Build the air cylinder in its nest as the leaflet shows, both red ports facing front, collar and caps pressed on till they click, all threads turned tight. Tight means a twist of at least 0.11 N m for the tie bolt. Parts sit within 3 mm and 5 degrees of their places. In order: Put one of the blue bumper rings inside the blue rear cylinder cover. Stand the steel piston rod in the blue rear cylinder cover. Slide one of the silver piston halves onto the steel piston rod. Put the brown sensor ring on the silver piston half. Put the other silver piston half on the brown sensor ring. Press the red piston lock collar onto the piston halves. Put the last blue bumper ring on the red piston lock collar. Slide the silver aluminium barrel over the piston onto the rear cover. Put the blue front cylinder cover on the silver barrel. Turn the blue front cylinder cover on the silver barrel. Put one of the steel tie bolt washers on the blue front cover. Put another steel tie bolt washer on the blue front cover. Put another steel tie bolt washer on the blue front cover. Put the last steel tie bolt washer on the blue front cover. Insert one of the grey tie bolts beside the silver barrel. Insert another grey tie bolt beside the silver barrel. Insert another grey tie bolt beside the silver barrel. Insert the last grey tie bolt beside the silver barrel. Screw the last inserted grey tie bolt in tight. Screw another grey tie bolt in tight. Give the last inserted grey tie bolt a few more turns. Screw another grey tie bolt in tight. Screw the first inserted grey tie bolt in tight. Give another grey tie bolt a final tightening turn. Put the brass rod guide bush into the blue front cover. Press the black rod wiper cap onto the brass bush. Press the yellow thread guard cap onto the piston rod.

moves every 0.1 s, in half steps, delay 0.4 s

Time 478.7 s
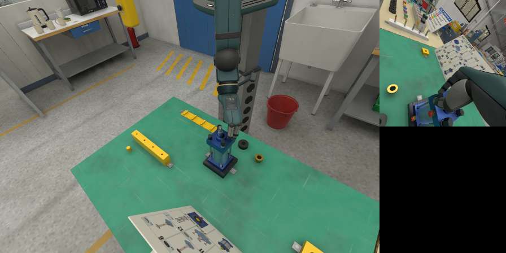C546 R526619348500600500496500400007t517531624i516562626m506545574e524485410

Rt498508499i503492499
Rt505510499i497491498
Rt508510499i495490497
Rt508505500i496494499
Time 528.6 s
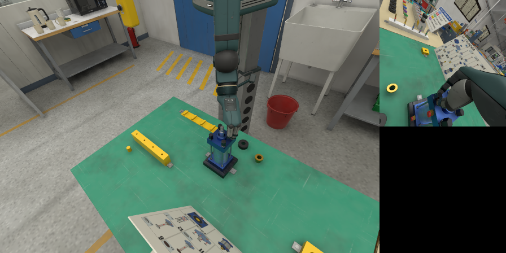C546 R526620348500600500496500400000t509536624i517556626m507545569e524486410

hold
hold
Rt500498500i500501500
hold
R498500500t500501500
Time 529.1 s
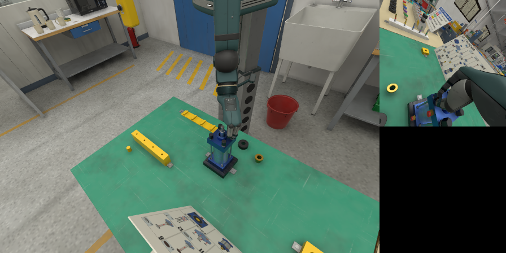C546 R526620348500600500496500400005t512533624i516560626m507545569e524486410

Rt499500500m500500502
Ri500501499m499500502
hold
Rt500497499i500503499m500500502
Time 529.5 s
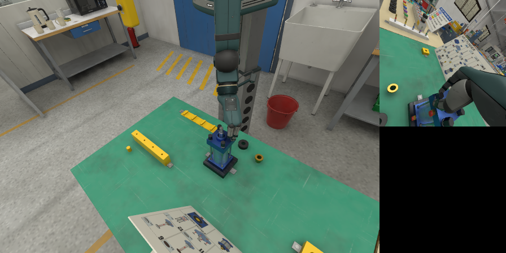C546 R526620348500600500496500400010t516530625i515563626m507545569e524486410

Rt500498500
hold
R500502500t500499500m500499501
hold
hold
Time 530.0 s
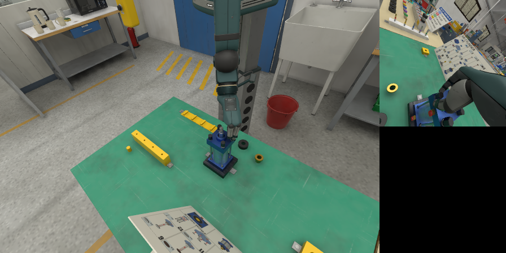C546 R526620348500600500496500400010t515530625i515564625m506545571e524486410

Rm500499501
R500502502
hold
hold
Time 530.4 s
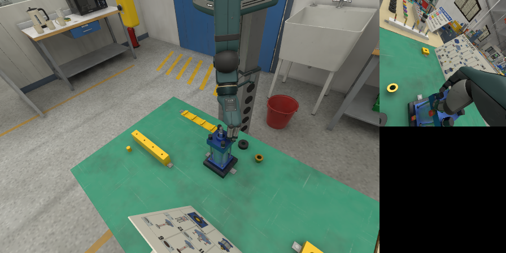C546 R526621348500600500496500400013t515528624i515566625m507544573e524486410

R500500500
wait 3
Ri499500501
hold
Rt500505500i500496500
Ri500494500
Ri501493500
Rt500504500i501494500
Rt500504500i501492499
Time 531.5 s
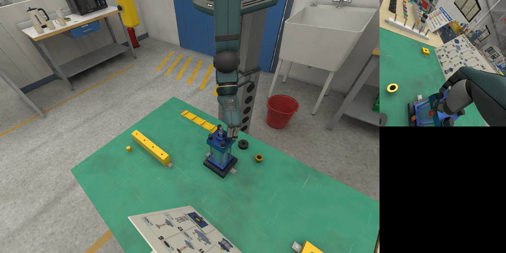C546 R526620348500600500496500400012t515528624i515566626m507544574e524486410

Rt500499500i501492499
Rt500501500i500496499
Rt500505498i501493497m500500499
Rt501511497i502489496m500500497
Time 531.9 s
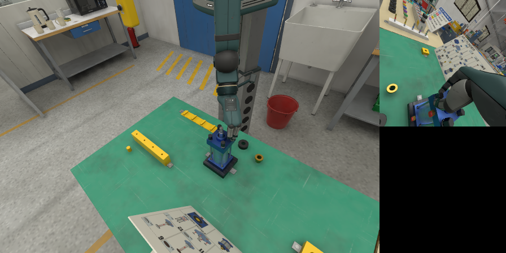C546 R526620348500600500496500400005t515532624i515561626m507544574e524486410

Rt501513496i502487495
Rm500500497
R500504502m500500497
Rm500500497
Rm500500497
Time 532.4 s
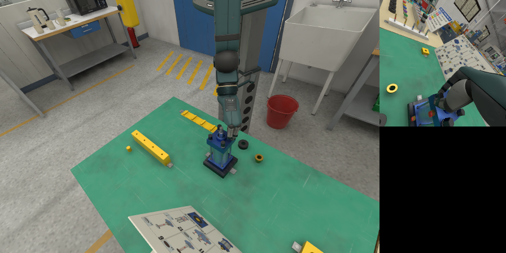C546 R526620348500600500496500400003t515533624i516558626m507544572e524486410

R500502502
Rm500500497
hold
R500504502
Rm500500497
R500502502
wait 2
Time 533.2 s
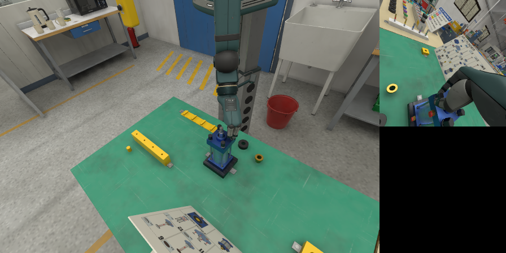C546 R526620348500600500496500400002t515534624i516558625m507544566e524486410

R500504500m500501499
hold
hold
R500500500500500500500
hold
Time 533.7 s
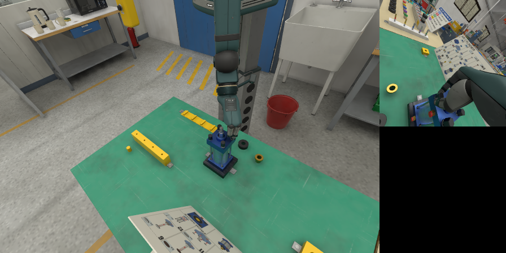C546 R526620348500600500496500400002t515534624i516557625m507544563e524486410

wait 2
Rt501508498i501492498
Rt500502500i500498500
Rt500498500i500502500
Rt500496500i500504500
Rt500494499i499508499m500500501
Rt500494500i499508500m500499505
Rt500497500i499507500m500499504
Ri500502500m499499507
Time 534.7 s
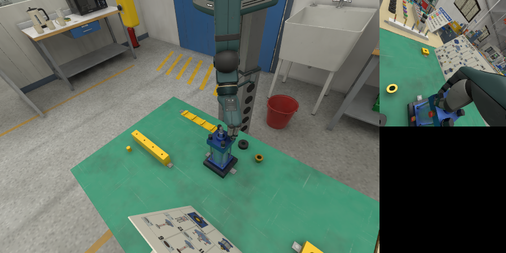C546 R526620348500600500496500400004t515532625i516558626m507545563e524486410

Rt501501500m499500504
Rm499501504
Rm500500502
Rm500500502
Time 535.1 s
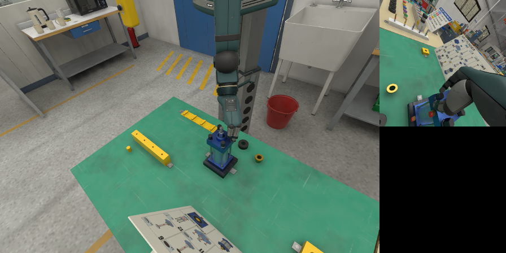C546 R526621348500600500496500400013t514527624i515566625m507544565e524486410

Rm500500502
R500494500m500500502
R500478500m500500502
R500462500
R500454502m500500501
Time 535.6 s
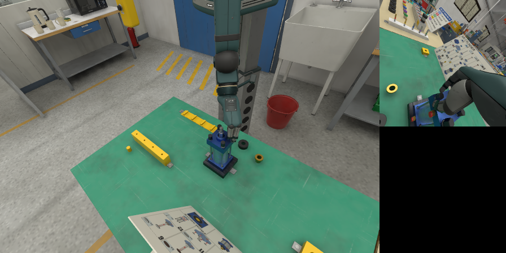C546 R526620348500600500496500400013t515527624i515567625m506544572e524486410

R500458502m500500501
R500476500
hold
hold
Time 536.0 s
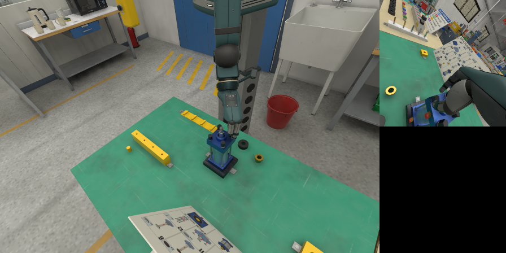C546 R526615348500600500496500400013t515527624i515567625m506544573e524482411

hold
hold
R494480500
R484462500500502500500
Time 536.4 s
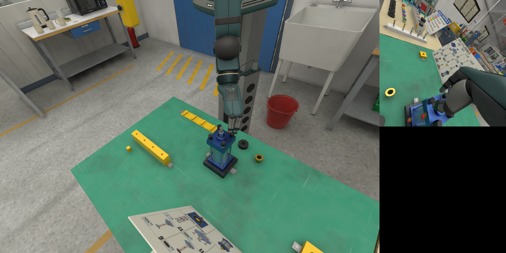C546 R526611348500600500496500400013t515527624i515567625m506543574e525478413

R458460500500508500500
R432472501502512500500
R422496499502514500500
R430518499500514500500
R454530499
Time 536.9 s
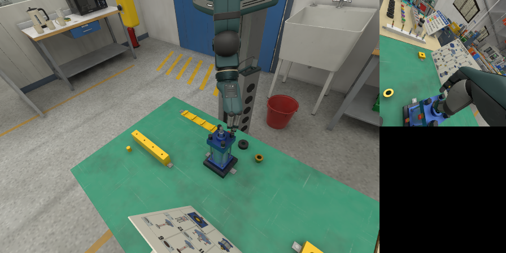C546 R525607348500600500495500400013t515527624i515567625m506544574e524474415

R478532500500504500500
R492520502
hold
hold
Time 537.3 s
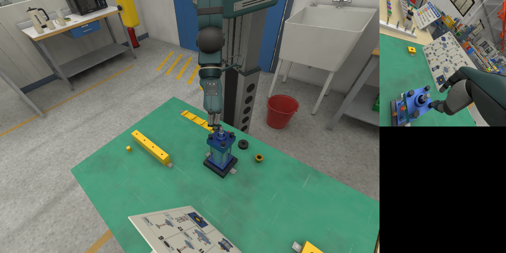C546 R510605347500600500486500401013t515527624i515567625m506544574e517474416

hold
hold
hold
R498522502
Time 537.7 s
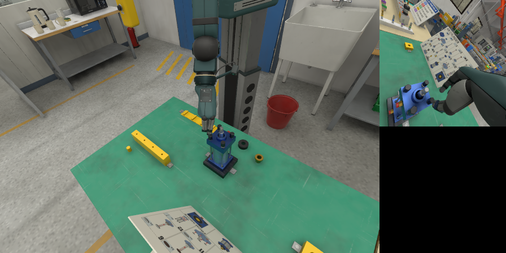C546 R508609347500600501484501401013t515527624i515567625m506544574e515477414

R498544502
R498546500498500500500
R500536500
R500520502
R500506502
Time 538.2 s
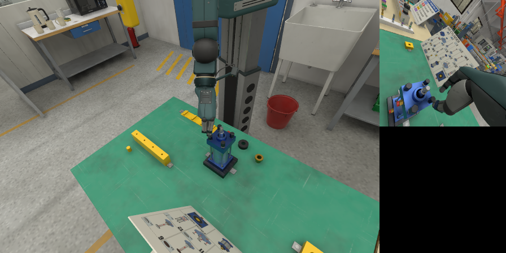C546 R507611348500600500484500401013t515527624i515567625m506544574e515479414

hold
hold
Rt500504500i500495500
hold
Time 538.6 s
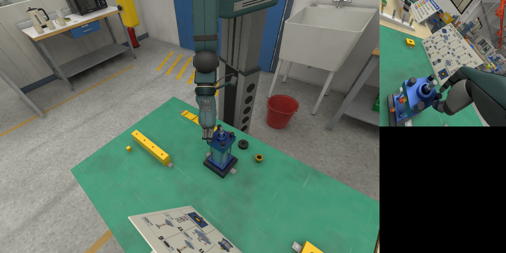C546 R507619348500600500484500401013t515527624i515567625m506544574e514485411

Rt500504500i500495500
Rt500504500i500495500
Rt500504500i501495500
Rt500501500i501495500
Ri500498499
Rt500505498i500495498m500500499
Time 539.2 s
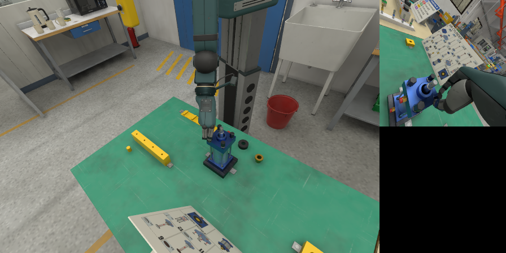C546 R507619348500600500484500401008t515530624i515563625m506544574e514485411

Rt501509497i501492497m500500497
Ri501493498
Ri501493498m500500497
Rt500507498m500500497
Rm500500497
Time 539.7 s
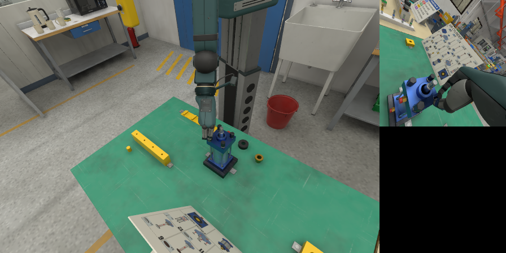C546 R507619347500600500484500401005t515532625i516560626m506544574e514485411

Rm500500497
hold
Rm500500497
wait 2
Rm500500497
hold
